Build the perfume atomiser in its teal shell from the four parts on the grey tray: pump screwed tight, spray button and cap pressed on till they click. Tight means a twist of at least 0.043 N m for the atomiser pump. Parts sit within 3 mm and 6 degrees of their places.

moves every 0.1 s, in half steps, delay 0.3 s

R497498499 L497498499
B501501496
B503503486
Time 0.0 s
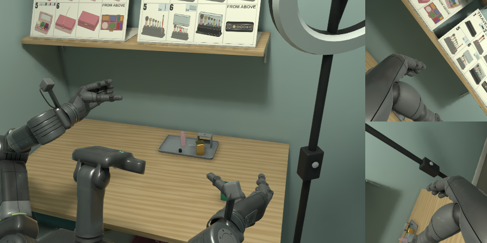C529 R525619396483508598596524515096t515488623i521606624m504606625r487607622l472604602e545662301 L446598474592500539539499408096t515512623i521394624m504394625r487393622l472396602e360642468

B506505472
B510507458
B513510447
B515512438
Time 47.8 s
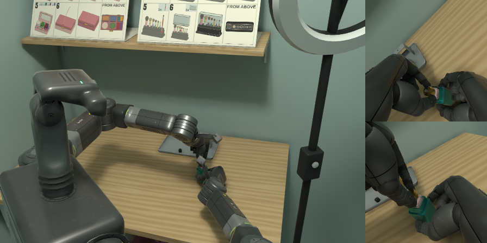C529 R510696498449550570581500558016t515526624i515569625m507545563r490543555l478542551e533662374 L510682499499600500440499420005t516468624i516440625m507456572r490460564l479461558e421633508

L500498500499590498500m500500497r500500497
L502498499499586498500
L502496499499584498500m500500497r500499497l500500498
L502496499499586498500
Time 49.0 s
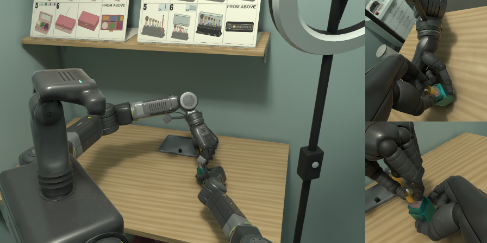C529 R510696498449550570581500558016t515526624i515569625m507545563r490543555l478542551e533662374 L511682499500600500473500596005t516467624i516440625m507455563r490458557l478459551e431637504

L497498499503490501500t500501500i500499500r500501501l500501501e493496504
L498498501503434501500t500502500i500499500
L496498501502400499500t500502500i500498500
L496498499500390500500t500503500i500498500e386506543
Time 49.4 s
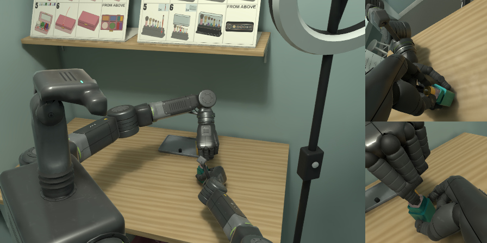C529 R511696498449550570581500558016t515526624i515569625m507545563r490543555l478542551e533662374 L511682499500600500491500600008t515469624i516438626m507455563r490459557l478459552e442636499

L497496499499392498500i500498499
L501496497499396498500i500498499
L501498496499402498500e431480515
L499496496499410498500t500501500m500501505r500500503l501500502
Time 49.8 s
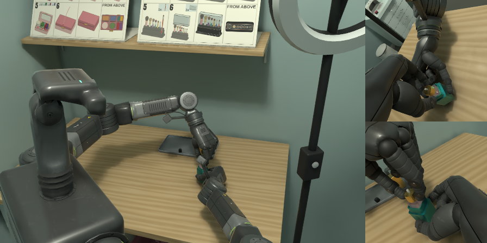C529 R510696498449550570581500558016t515526624i515569625m507545563r490543555l478542551e533662374 L510682499499600500424499565012t515472624i516435625m507455563r490459557l478459552e420637507

L499496496499416498500i499500501m500502507r500501504l501502503
L499496496499416498500i499500501m500501507l501501505
L499496496500416500500i499500500m500500503r500500505
L499498498500414500500m499500502r500500504l500500503
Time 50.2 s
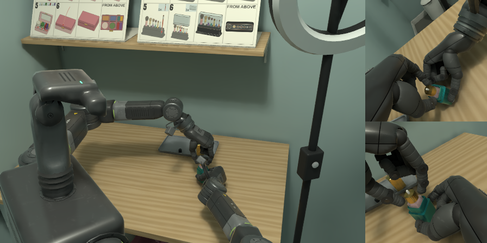C529 R510696498449550570581500558016t515526624i515569625m507545563r490543555l478542551e533662374 L510682499500600500401500512013t515473624i516434625m507456568r490459560l478460554e409633510

L501498497500406500500m499500502r500499503
L501498497500398500500m500500502r500500502l500500502
L501496497500394500500m500500502
L501498497500390500500t500498500m500500502
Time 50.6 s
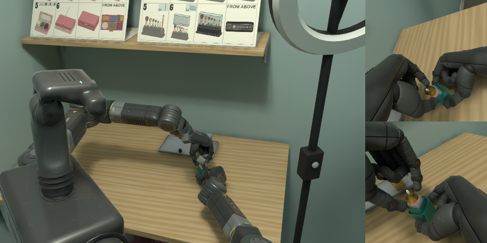C529 R510696498449550570581500558016t515526624i515569625m507545563r490543555l478542551e533662374 L510682499500600499418500442013t515473624i515434625m506457572r490459565l478461558e412632509

L499498496501388502500t500495500i500504500
L499498496501390502500t500495500e595498464
Rt500520495 L499498496501424502500t500495500i500504500e568486471
L499498496501468502500t500498500i501504500
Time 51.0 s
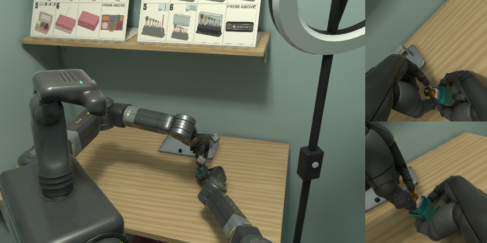C529 R510696498449550570581500558016t515526624i515569625m507545563r490543555l478542551e533662374 L510682499501600500484500401009t515470624i515435625m506457574r490460566l478461559e430633505

L497498499501528502500t500501500i500504500e482486508
L497498499501580502500t500495499i500504499
L497498499500606500500t501488496i501508497m500500498r500500498l501500498
L497498499498612501500t501481494i502513495m500500497r500500497
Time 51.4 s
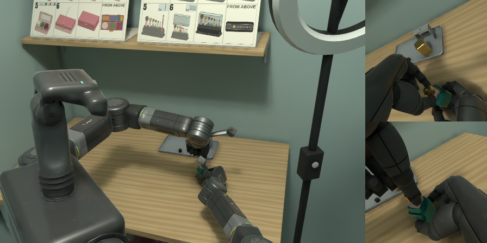C529 R511696498449550570581500559017t515525624i515569625m507545563r490543555l478542551e533662374 L510682499500600500499500400007t515469625i516438626m506457574r490460566l478461559e436631502

L500498500500610500500t501483494m500500497r500500497l501500497
L502498499500606500500t501484495i502514495m500500497r500500497
L502496499499598498500t501485495m500500497r500500497l500500498
L500496500499590498500m500500497r500500497l500500498
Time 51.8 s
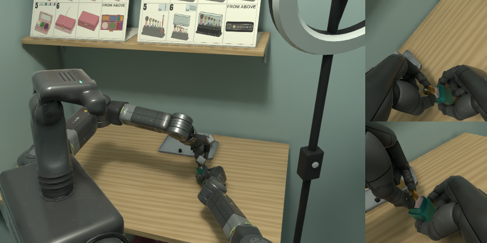C529 R510696498449550570581500558017t515525624i515569625m507545563r490543555l478542551e533662374 L510683499499600500422499437004t515467624i515439625m506457571r490460563l479461557e418631508

L500496500499584498500e480500503
L502496499499582498500m500500497r500499497l500499498
L502496499499582498500
L501498497497584499500m500500497l500499498e530514496
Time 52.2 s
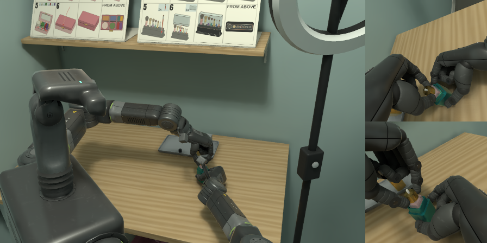C529 R510696498449550570581500558017t515525624i515569625m507545563r490543555l478542551e533662374 L510683499499600500400499490004t515467624i515439625m506456568r490460560l479461554e409632510

L501498497498586501500m500500497r499499498l500499498
L501496497500590500500
L501498497500596500500
L503498497500604500500m500499499r500498499e600504471
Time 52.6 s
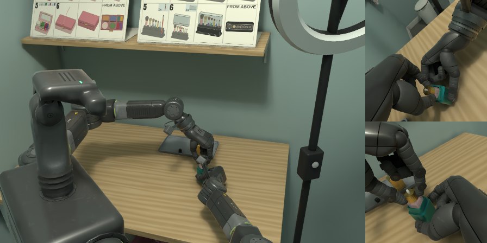C529 R510696498449550570581500558017t515525624i515569625m507545563r490543555l478542551e533662374 L510683499499600500417499556004t516467624i515439625m507456564r490459557l478459552e414634509

L501498496498610501500
L501496496498608501500
L501496496498576501500
L501496496501532502500
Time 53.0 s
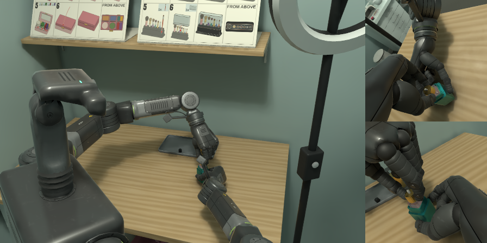C529 R510696498449550570581500558017t515526624i515569625m507545563r490543555l478542551e533662374 L511683499500600500469500595004t516466624i515439625m507456563r490457556l478459551e433636504

hold
hold
L499498496500502500500t500487496i502513496
R499500498 L499498496500496500500t500495499i501505499
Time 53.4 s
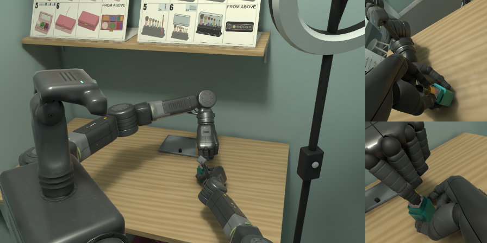C529 R510696498449550570581500558017t515526624i515569625m507545563r490543555l478542551e533662374 L511682499500600500503500600004t516466624i515439625m507455563r490457556l478459551e444635498

R499502498 L499498498502456499500t500501500i500499500e456500525
L500498500503414501500t500501500i500499500
L498498501500392500500t500501500i500498500
R497504499 L497496499499390498500t500502500i500498500e391498539
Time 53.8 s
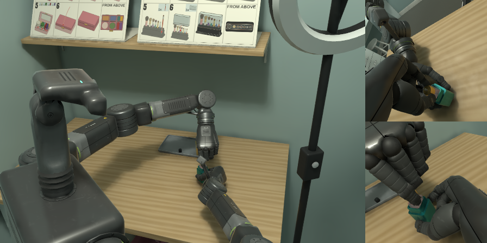C529 R511696498449550570581500559017t515525625i515568625m507545563r490543555l478542551e533662374 L511683499500600501482499598007t516468624i515437625m507455563r490457556l478459551e440635500

L497496497499394498500t501503500i500498500
L499496496499402498500m500500501
L501496497499410496500t500503500m500501505r500501502l500501504
L499496496499418498500t499502500m500500506r500502506l500501503e460474505
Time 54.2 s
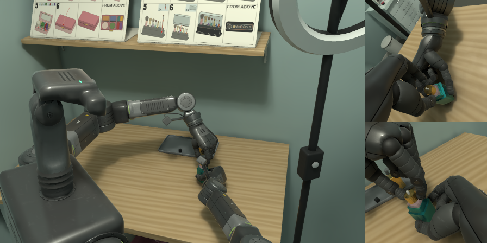C529 R510696498449550570581500558017t515525625i515568625m507545563r490543555l478542551e533663374 L510683499499600501424499565010t516470624i515435625m507455563r490457556l478459551e418635508

L499496496499420498500i500499500m500500504r500501504l501503504
L499498496499420498500m500500502r500501506l501501504e492496501
L499500498498418501500m500500502r500501505l501500504e508516499
L500498500498414501500r500501504
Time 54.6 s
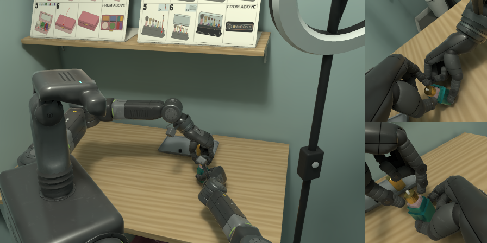C529 R511696498449550570581500559017t515525625i515568625m507545563r490543555l478542551e533662374 L510682499500600500400500508013t515473624i515434625m507456568r490459560l478460555e409630510

L501496497500406500500m500500502l500500502
L501496497502398499500m500500502r500500501
L501496497502392499500m500500502e583498483
L501498497500390500500t500497500i500503500m499500503
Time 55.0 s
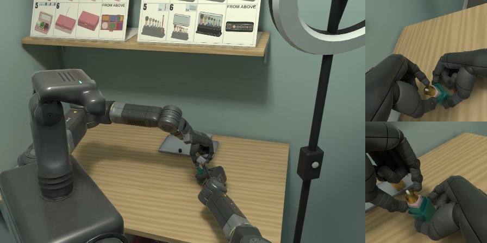C529 R511696498449550570581500559017t515525625i515568625m507545563r490543555l478542551e533662374 L510682499500600499420500439013t515473624i515433625m507456571r490460565l479461559e413632509

L499498498501390502500t500495500i500505500
L499500496499396503500i500505500m500500502e593496462
L499498496501430502500t500496500i500505500
L499496498501478502500t500499500i500502500e522482490
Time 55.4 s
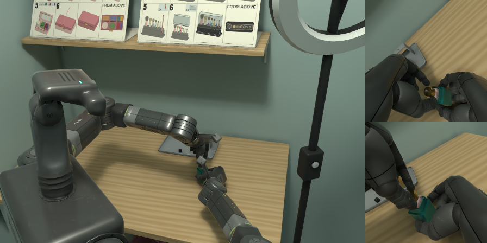C529 R511696498449550570581500559017t515525625i515568625m507545563r490543555l478542551e533663375 L510682499501600500478500402009t515470624i516435626m506456573r490460566l479461560e431633505

Rt499521494 L497500499501540502500t501494498i501507498m500500499r500500499l500500499
L498498501500588500500t501488496i502512496m500500497r500500497l501500497
L496498501500608500500t501485495i502515495
L498496501500612500500i502514495m500500497r500500497l501499497
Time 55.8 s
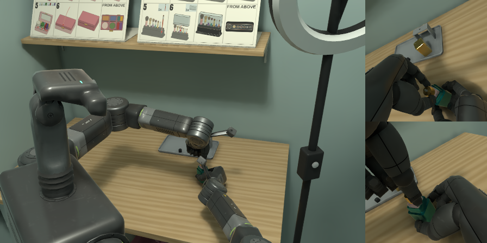C529 R511696498449550570581500559017t515525625i515568625m507545563r490543555l478542551e533663375 L510683499500600500496500400006t515469624i516438626m506456574r490460566l478461559e436630503

L499498498500610500500t500485495i502515495m500500497r500500497
L499498498500606500500m500500497r500500497l500500498
L500498500500596500500m500500497r500500497l500500498e446498508
L501496502499588498500
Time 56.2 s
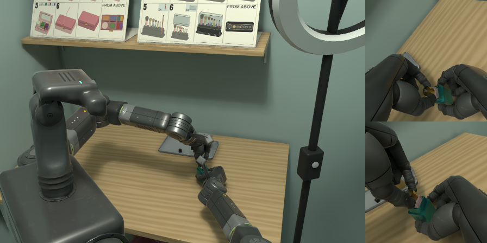C529 R510696498449550570581500558017t515525625i515568625m507545563r490543555l478542551e533663374 L510683499499600500420499440004t516467624i515439625m507456570r490460561l479460555e417631509

L500496500499582498500m500500497r500499497l500499498
L500498500499582498500
L503498501499582498500m500500497l500499498
L502498499499584498500m500500497r499499499e530512496
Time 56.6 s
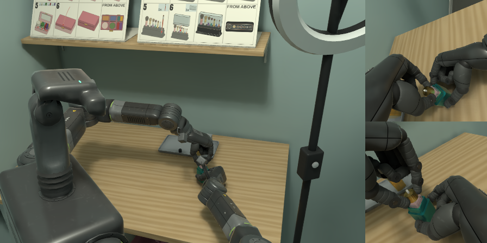C529 R510696498449550570581500559017t515525625i515568625m507545563r490543555l478542551e533662374 L510683499499600500400499501004t516467624i515439625m507456566r490459558l479459553e409631510

L502498499500588500500
L502498499500590500500
L502498499500598500500m500499499r500499499l500499499
L502498499500608500500e604504469
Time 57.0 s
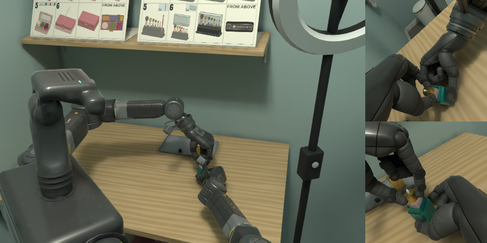C529 R510696499449550570581500558017t516525625i515568625m507545563r490543555l478542551e533662375 L510683499499600500419499559004t516467624i515439625m507456563r490458557l478459551e415634509

L503498497498612501500
L503496497498604501500t499489497i502512496
L501496496498566501500t500496499i501504499
L501496496500522500500t500501500i500499500
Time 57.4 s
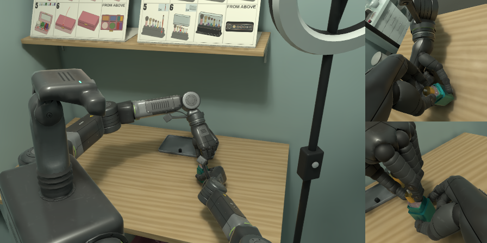C529 R511696499449550570581500558017t516526625i515569625m507545563r490543555l478542551e533662375 L510683499500600500482500598005t516467624i515439625m507455562r490458556l478458551e434636503

L499498498502462499500t500501500i500499500e463500521
L499498498500416500500t499502500i499499500
L496498501500394500500t499502500i499498500e391504545
L497498499499390498500t500503500i500497500
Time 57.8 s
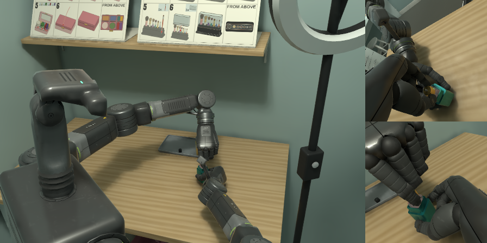C529 R510696498449550570581500559017t516525625i515568625m507545563r490543555l478542551e533662375 L511683499500600501482499598008t517469624i515437626m507455562r490458556l478458551e440635500

R499502496 L499496498499396498500t500502500
L499496496497402499500i500498500m500501503r500501502l500501502e425480517
L501496496499410498500m500502507r500503503
Rt498521494 L499496496499416498500t499501500m500502507r500502506l500501504
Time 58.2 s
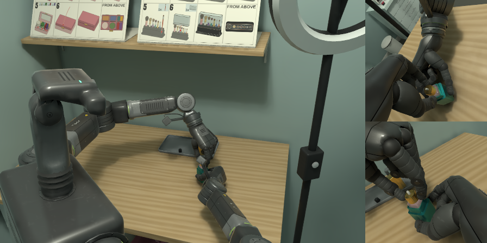C529 R510696498449550570581500558017t515526624i515569625m507545563r490543555l478542551e533662374 L510683499499600501419499558012t516472624i515434626m507455562r490458556l478458551e418635508

L499498496499420498500m499500506l501502506
L499498498499420498500t499501500m499500505r500500503e490496501
L501498497500418500500m500499503r500500502l500500503e508512499
L499498498500414500500m500500502r500500502l500500502
